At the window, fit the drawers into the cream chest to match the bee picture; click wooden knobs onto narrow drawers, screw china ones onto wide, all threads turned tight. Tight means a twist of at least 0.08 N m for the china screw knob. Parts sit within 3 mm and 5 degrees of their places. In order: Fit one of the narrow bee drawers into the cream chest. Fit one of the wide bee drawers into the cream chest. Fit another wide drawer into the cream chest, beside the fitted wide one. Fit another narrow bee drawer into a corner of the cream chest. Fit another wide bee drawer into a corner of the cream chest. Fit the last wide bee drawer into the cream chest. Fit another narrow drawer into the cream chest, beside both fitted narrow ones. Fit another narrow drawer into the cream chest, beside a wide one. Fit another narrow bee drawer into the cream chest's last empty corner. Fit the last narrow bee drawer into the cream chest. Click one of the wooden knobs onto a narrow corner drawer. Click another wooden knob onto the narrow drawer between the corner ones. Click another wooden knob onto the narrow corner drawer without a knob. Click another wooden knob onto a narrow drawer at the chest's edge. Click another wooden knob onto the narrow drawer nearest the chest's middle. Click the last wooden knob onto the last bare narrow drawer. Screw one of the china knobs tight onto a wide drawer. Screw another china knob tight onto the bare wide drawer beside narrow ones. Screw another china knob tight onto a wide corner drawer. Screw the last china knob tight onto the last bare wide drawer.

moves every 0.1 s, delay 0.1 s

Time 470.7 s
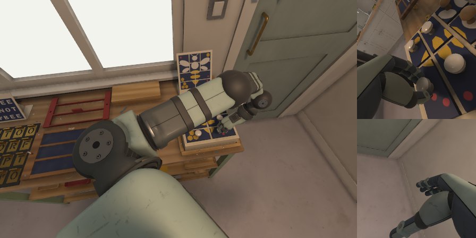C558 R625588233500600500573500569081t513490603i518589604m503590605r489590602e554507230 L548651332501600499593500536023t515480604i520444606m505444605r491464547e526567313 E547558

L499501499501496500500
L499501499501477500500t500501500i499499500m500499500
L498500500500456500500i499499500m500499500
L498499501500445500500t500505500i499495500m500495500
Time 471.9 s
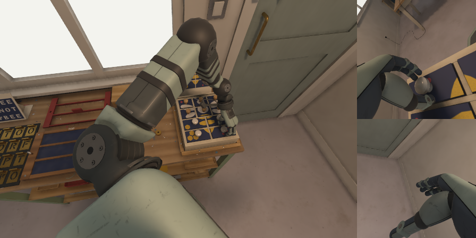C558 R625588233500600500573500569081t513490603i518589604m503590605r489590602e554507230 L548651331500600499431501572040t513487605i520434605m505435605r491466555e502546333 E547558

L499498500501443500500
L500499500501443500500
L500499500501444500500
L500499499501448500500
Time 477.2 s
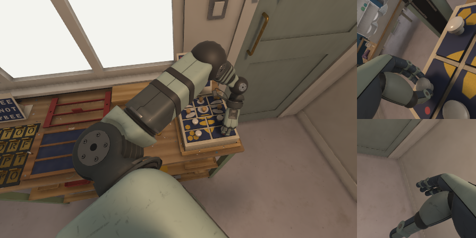C558 R625588233500600500573500569081t513490603i518589604m503590605r489590602e555507230 L548651332502600499525500597021t516478604i520445605m505444605r491464547e514561328 E547558

L500500498501554501500i498508498
L499500498501552501500
L499500498500537501500t499483495i499508498m500509497
L499500498t499484495i499507498m500508497
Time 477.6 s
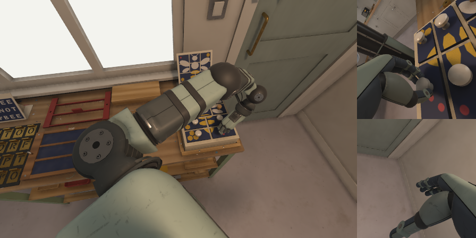C558 R625588233500600500573500569081t513490603i518589604m503590605r489590602e554507230 L548651332501600499584499554021t516478604i520444605m504444605r491464547e523567318 E547558

L499500499500504500500t498485495
Lt498485496i499506499
Lt498488497i499505499m501506498
Lt499495499i500502499m500503499
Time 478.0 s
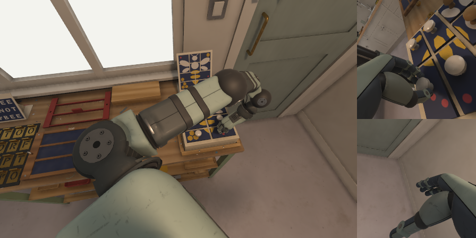C558 R625588233500600500573500569081t513490603i518589604m503590605r489590602e554507230 L548651332501600498591500540021t516478604i520444605m504444605r491464547e525568315 E547558

Lt501500500i500500499m499500500
Lt500501500i500499500m499500500
L498500499501498500500m500499500
L498501499501481500500t499501500i500499500
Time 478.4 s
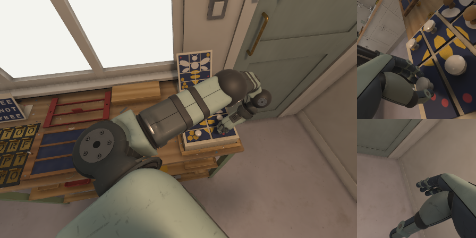C558 R625588233500600500573500569081t513490603i518589604m503590605r489590602e554507230 L548651332501600499591500541024t517479604i520442605m504443605r491464547e525568315 E547558

L498500499500460500500t499502500i500498500m500498500
L497499500499447500500t499506500i500494500m500494500r500501502
L497499501500443500500t498508500i500493501m501492500r500502505
L498499500500443500500t497506500i500495500m501494500r500502506
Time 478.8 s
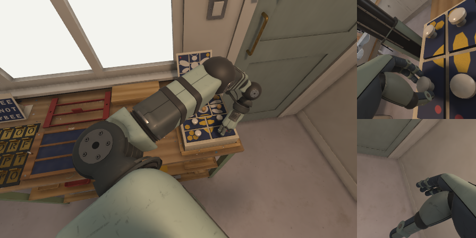C558 R625588233500600500573500569081t513490603i518589604m503590605r489590602e554507230 L548651332501600499555500584032t516483604i520438605m504439605r491464548e519566323 E547558

L498499500500443500500t498503500r500501505
L499499499499443500500t498500500r500501504
L499499500500444500500
L499499500500444500500
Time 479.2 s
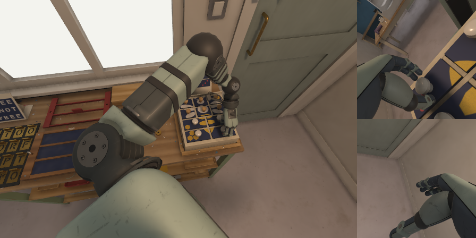C558 R625588233500600500573500569081t513490603i518589604m503590605r489590602e554507230 L548651332500600499476501597040t513487604i520435605m505434605r491466554e510556330 E547558

L499498500500444500500
L499499500500444500500
L499499500501443500500
L499499500501443500500e490483498
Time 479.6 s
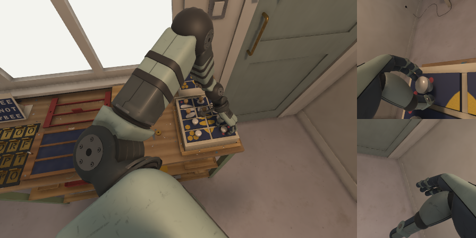C558 R625588233500600500573500569081t513490603i518589604m503590605r489590602e554507230 L548651332500600499413501549040t513487604i520435605m505434605r491467555e502544332 E547558

L499498499501444500500
L500498500500448500500
L500499500501453500500
L501499499501456500500
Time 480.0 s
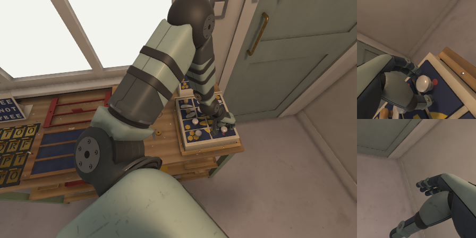C558 R625588234500600500573500569081t513490603i518589604m503590605r489590602e555507230 L548651332500600498403500474040t513487604i520435605m505434605r491467555e501537329 E547558

L501499499500457500500
L501499499500458500500
L500499499501456500500
L500498500501453500500
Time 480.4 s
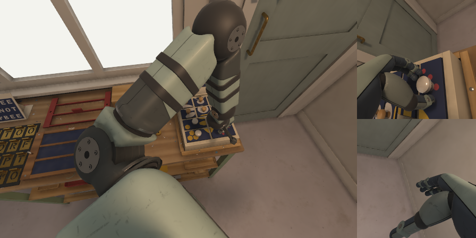C558 R625588234500600500573500569081t513490603i518589604m503590605r489590602e554507230 L548651332500600498435499424040t513487604i520435605m505434605r491467555e512536318 E547558

L501499500501450500500e523516478
L500500500500446500500e517522490
L499500500500443501500
L499500500500443501500
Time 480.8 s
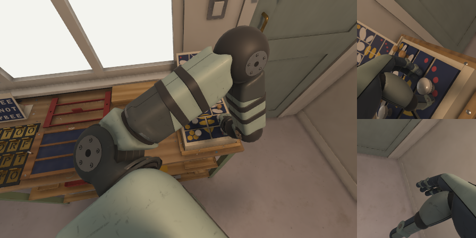C558 R625588234500600500573500569081t513490603i518589604m503590605r489590602e554507230 L548650332502600499502499400040t513487604i520435605m505434605r491467555e521541309 E547558

L499500498500449501500
L499500498500470500500
hold
hold
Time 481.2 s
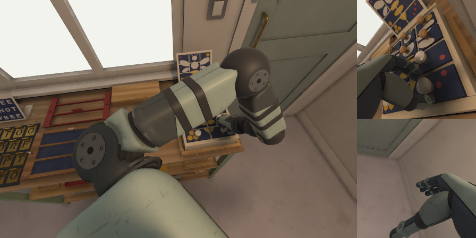C558 R625588234500600500573500569081t513490603i518589604m503590605r489590602e554507230 L548651332501600499557499418040t513487604i520435605m505434605r491467555e525549307 E547558

hold
Lt500497500i500502500m500503500
L499501500t500494500i500506500m500506500
Lt500491500i500509500m500509500
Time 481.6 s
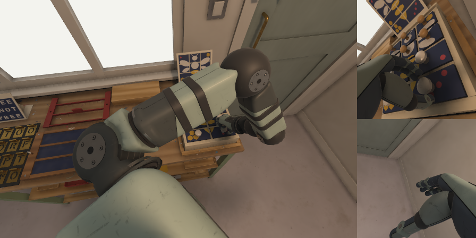C558 R625588234500600500573500569081t513490603i518589604m503590605r489590602e554507230 L548651332501600499556499417037t513486605i520436605m505436605r491467555e526550307 E547558

Lt500495500i500505500m500505500
Lt500496500i500504500m500506500
Lt500499499i499500500m500502499
L498500500500506500500t501483495i499507498m500508496r500499499
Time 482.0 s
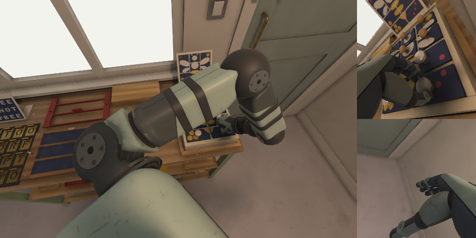C558 R625588234500600500573500569081t513490603i518589604m503590605r489590602e554507230 L548651332501600499556499417025t513480605i520442605m505443606r491467555e526550307 E547558

L498501500500525500500t503470488i498514495m500514493r500500498
L499501500500542500500t504464483i498518494m499518492r500500497
L498500500500550500500
L498501500500552499500r500500498
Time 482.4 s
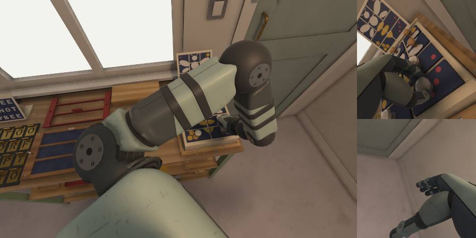C558 R625588234500600500573500569081t513490603i518589604m503590605r489590602e554507230 L548651332500600499518499402020t513477604i520444604m504444604r491466553e524546307 E547558

L498501500500552499500t503467485i497516495m501516493r500500498
L498501501500551500500t502471488i497514496m502515494r500500498
L498501501500551500500t502474489i498513496m501514495r500500498
L498501501499550500500t501476491i498512496m500512495r500499498
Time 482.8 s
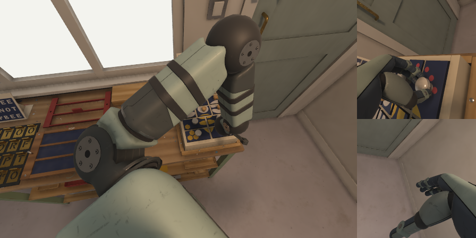C558 R625588234500600500573500569081t513490603i518589604m503590605r489590602e554507230 L548651332500600499440500420021t514477604i520444605m505444605r491466550e515537316 E547558

L498501501499549500500t501479493i498510497m500511496r500499498
L498501501500550500500t501481493i498509497m501510496
L498501501500551499500t500481494r500499498
L499501500500552499500t500481494
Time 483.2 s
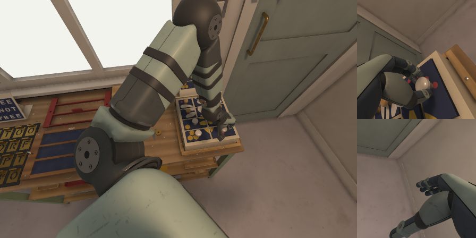C558 R625588234500600500573500569081t513490603i518589604m503590605r489590602e555507230 L548651331500600500402500478021t515477604i520443605m505444605r491465548e501537329 E547558

L499501500500552500500t500480493r500499499
L499502500500553500500t500479493
L499501500500553500500t501478492i498511497m499511496r500499500
L499501499500553500500t501477492
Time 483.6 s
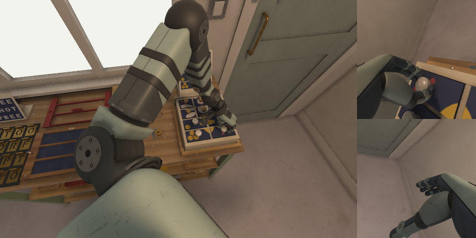C558 R625588234500600500573500569081t513490603i518589604m503590605r489590602e555507230 L548651332501600500409501541021t514478604i520444605m505444605r491464547e500541333 E547558

L500501499500553500500t501476492m500512496
L500501499500552500500
L499501499500548500500t501477492
L499501499500542501500t500478492m500511496
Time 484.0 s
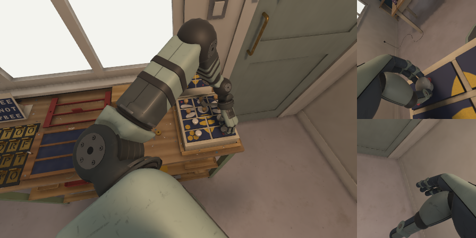C558 R625588234500600500573500569081t513490603i518589604m503590605r489590602e554507230 L548651332502600500460501592021t515477604i520444605m505444605r491464547e505549332 E547558

L499501499500534501500
L499501499500527501500t500479493i499510497m500510496
L499501498500524500500t500480493
L499501498500523500500
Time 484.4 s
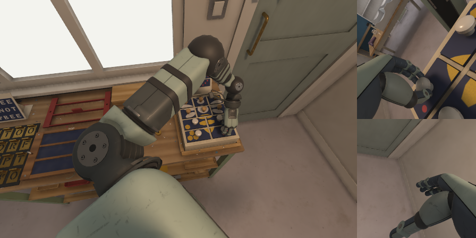C558 R625588233500600500573500569081t513490603i518589604m503590605r489590602e554507230 L548651332502600499504500600021t515478604i520444605m505444605r491464547e511557330 E547558

L499501498500523501500i498509498
L498501499500524501500
L498500498501524501500
L498500498501523500500
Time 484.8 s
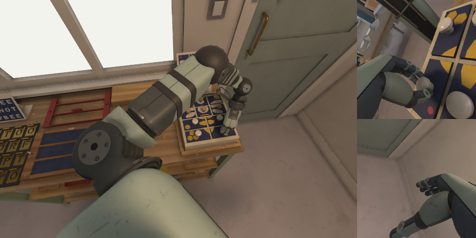C558 R625588233500600500573500569081t513490603i518589604m503590605r489590602e554507230 L548651332502600499537500593021t516478604i520443605m505445605r491464547e514561327 E547558

L498501499500523500500
L498501499500524500500
L498500499501524501500t497481494m500508497
L498500499501521501500
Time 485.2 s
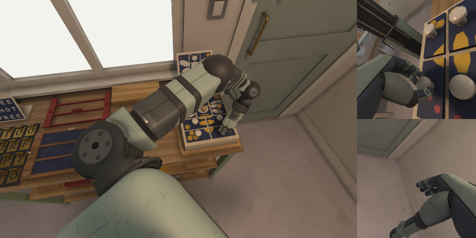C558 R625588233500600500573500569081t513490603i518589604m503590605r489590602e554507230 L548651332502600499565499576020t519477604i520443605m505446605r491464547e518565324 E547558

L498500500500513500500
L498500500500505500500
Lt495482494
Lm501507497
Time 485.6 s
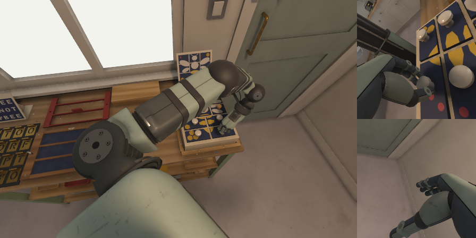C558 R625588233500600500573500569081t513490603i518589604m503590605r489590602e554507230 L548651332502600499575500566020t520477604i519443605m504446605r491464547e521566321 E547558

Lt496489497i500506498m501504498
Lt499497500i500502500m500501500
Lt500501500i500499500m500499500
hold
Lt499501500i500499500m500499500
Li500499500m500499500
Lt500503500i500496500m500496500
Lt496508500i500493500m500491500r500501503
